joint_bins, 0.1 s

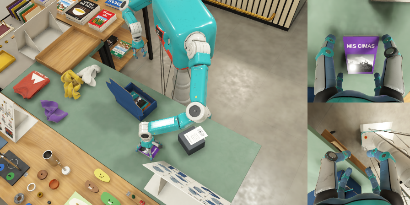R joints 38 42 -62 137 53 -101 -41, 255 -154 136, 3 6 -100, -65 76 3, 53, tips 0 -33 123, 34 0 123, 0 33 123, -33 0 123. L joints 25 63 -45 83 68 -70 -79, 409 480 22, 0 0 -100, 14 99 0, 126, tips 0 72 123, 73 0 123, 0 -73 123, -73 0 123. Torso joints 544. Base. Camera 492 1189 1501, -12 -56 -82, -94 32 -8

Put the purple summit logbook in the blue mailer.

128 128 128 128 128 128 128 108 128 128 128 128 128 128 128 128 128 128 128 128 128 128 128 128 128 128 128 255 128 128 128 128 128 128 128 128 128 128 128 128 128 128 128 128
